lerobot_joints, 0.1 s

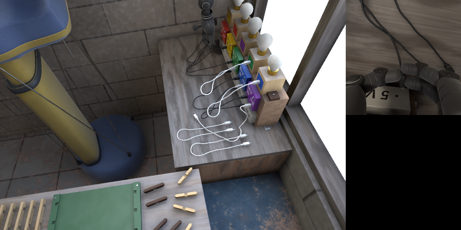R joints 81 17 -118 80 -56 -9 72, 819 -59 822, 10 -1 -100, 16 99 1, 3, tips 0 -16 158, 15 5 159, -15 14 159. Torso joints 905. Camera 296 -1047 1683, 14 57 -81, 93 -36 -10
{"j1.pos": 81.1, "j2.pos": 17.4, "j3.pos": -118.2, "j4.pos": 79.5, "j5.pos": -56.2, "j6.pos": -8.7, "j7.pos": 72.4, "grip.pos": 2, "thumb_x.pos": 0.0, "thumb_y.pos": -15.8, "thumb_z.pos": 158.2, "index_x.pos": 15.2, "index_y.pos": 4.7, "index_z.pos": 158.9, "middle_x.pos": -15.2, "middle_y.pos": 14.1, "middle_z.pos": 159.4, "t1.pos": 905.5}

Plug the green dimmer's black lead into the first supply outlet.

{"j1.pos": 80.0, "j2.pos": 17.5, "j3.pos": -117.0, "j4.pos": 77.4, "j5.pos": -57.1, "j6.pos": -8.8, "j7.pos": 76.3, "grip.pos": 0, "thumb_x.pos": 0.0, "thumb_y.pos": 1.3, "thumb_z.pos": 146.9, "index_x.pos": 15.2, "index_y.pos": -8.8, "index_z.pos": 150.8, "middle_x.pos": -15.2, "middle_y.pos": -0.1, "middle_z.pos": 152.1, "t1.pos": 905.4}
